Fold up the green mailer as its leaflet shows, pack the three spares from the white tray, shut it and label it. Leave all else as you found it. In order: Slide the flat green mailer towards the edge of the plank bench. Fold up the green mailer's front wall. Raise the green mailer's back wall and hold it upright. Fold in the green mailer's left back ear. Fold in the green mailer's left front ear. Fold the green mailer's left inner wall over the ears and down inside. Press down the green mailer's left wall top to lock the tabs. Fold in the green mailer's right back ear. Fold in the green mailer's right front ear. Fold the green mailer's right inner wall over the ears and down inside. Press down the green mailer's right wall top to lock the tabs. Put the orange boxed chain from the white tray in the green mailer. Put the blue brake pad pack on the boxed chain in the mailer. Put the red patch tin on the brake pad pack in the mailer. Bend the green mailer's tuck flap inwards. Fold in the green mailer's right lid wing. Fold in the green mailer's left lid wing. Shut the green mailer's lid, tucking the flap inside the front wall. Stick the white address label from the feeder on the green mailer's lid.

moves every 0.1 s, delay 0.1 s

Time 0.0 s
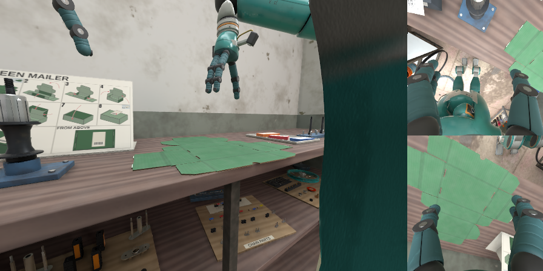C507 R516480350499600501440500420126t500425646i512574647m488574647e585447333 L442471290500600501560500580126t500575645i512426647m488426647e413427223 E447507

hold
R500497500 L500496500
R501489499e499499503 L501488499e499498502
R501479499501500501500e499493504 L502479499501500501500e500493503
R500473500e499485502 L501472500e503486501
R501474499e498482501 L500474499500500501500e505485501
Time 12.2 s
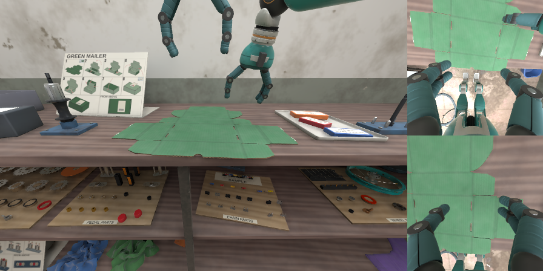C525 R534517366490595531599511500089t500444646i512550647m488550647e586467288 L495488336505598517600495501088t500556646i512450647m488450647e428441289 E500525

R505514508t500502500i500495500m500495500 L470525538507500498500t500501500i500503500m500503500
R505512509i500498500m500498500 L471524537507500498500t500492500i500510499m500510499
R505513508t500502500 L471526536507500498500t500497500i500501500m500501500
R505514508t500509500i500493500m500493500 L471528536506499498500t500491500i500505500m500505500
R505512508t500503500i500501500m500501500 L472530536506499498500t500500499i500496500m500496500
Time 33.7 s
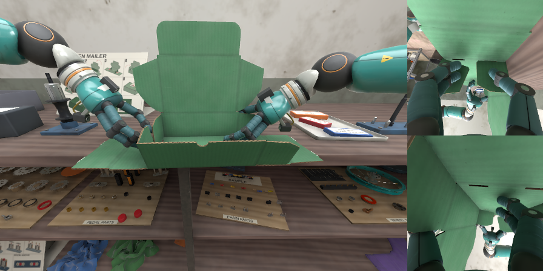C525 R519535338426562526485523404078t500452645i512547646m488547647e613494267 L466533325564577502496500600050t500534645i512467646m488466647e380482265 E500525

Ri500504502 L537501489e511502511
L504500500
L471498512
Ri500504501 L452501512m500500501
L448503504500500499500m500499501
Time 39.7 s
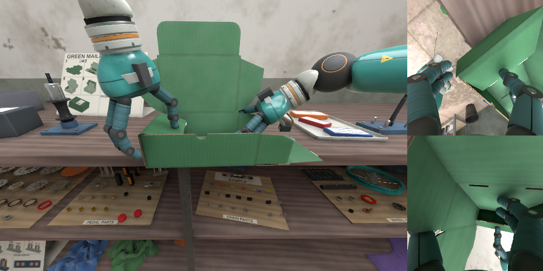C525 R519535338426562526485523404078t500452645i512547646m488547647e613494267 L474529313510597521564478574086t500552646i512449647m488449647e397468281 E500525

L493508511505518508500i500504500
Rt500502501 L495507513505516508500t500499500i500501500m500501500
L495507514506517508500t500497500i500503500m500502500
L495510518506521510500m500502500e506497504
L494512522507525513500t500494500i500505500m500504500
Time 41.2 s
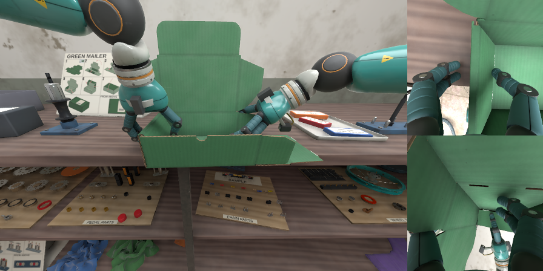C525 R519535338426561526485523404078t500452646i512547646m488547647e613494267 L470536329499593538600500504055t500538645i512466646m488466646e401467284 E500525

Lt500493499i500504500m500504500
Rt500502500i500504501 Lm500504500
Lt500494499i500503500m500504500
Lt500494500i500503500m500503500
Lt500494500i500503500m500503500
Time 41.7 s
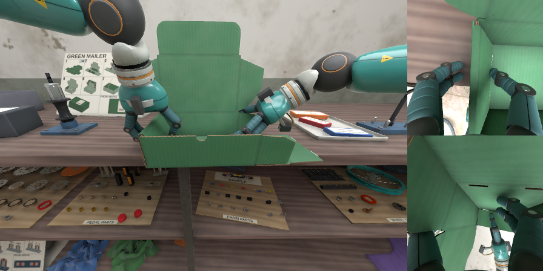C525 R519535338426562526485522404077t500452645i512547646m488547647e613494267 L470536329499593538600500504046t500534645i512471646m488471646e401467284 E500525

Rt500502501 Lt500494500i500503500
Lt500494499i500503500m500503500
Lt500493499i500504500m500504500
Lt500492498i500504499m500504499
Lt500491498i500505499m500505499
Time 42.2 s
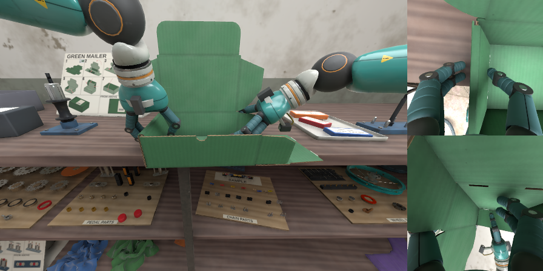C525 R519535338426562526485523404078t500452646i512547647m488547647e613494267 L470536329499593538600500504037t500530645i512476646m488476646e401467284 E500525

Lt500491498i500505499m500505499
Ri500504501 Lt500491498i500505499m500505499
Lt500491498i500505499m500505499
Lt500490497i500505499m500505499
Lt500489497i500505499m500505499
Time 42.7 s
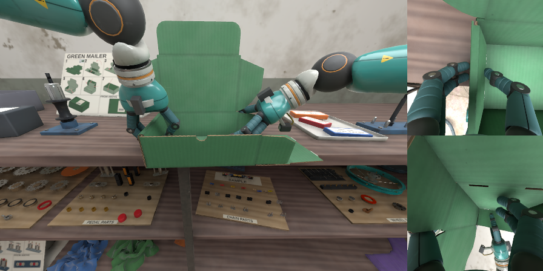C525 R519535338425561526485523404078t500452646i512547647m488547647e613494267 L470536329499593538600500504024t500524644i512482645m488482645e401468284 E500525

Lt500489497i500505499m500505499
Lt500488497i500505499m500505499
Lt500487496i500506499m500505499
L498500500t500486495i500507498m500506498
Lt500485495i500508498m500507498
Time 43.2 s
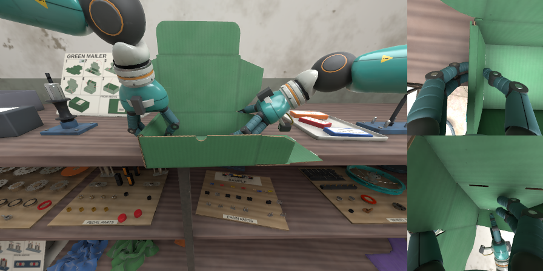C525 R519535338425561526485523404078t500452646i512547647m488547647e612494267 L470536328499593538600500504019t500521644i512485645m488485644e401468284 E500525

L498500501t500484494i500508497m500508497
Lt500483494i500509497m500509497
L498499501t500483493i500510496m500509497
Lt500482493i500511496m500510497
Rt500502500 Lt500482493i500511496m500511497
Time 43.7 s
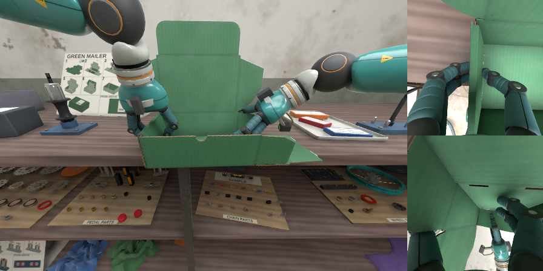C525 R519535338425561526485523404078t500452646i512547647m488547647e613494267 L470536328499593538600500504014t500518644i512487644m488487644e401467284 E500525

L499498501t500482493i500512496m500511496
Lt500482492i500513495m500512495
Lt500483492i500513495m500513495
Lt500485493i500514495m500514495
L500498501t500484492i500515494m500515494
Ri500503501
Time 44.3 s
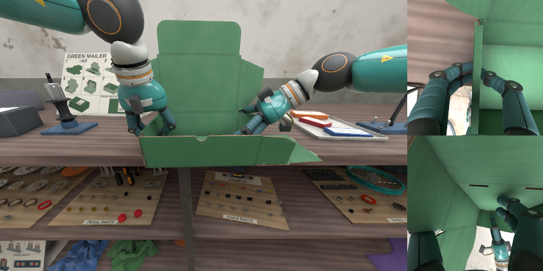C525 R519535338425561526485522404078t500452646i512547647m488547647e613494267 L470536328498593538600500504004t500512643i512490644m488491644e401467284 E500525

Lt500483491i500515493
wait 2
Lt500491496i500508497m500508497
Lt500501500i500501500m500501500
Lt500502500i500499500m500499500
L501500500t500502500i500497500m500497500
Lt500503499i500497499m500497499
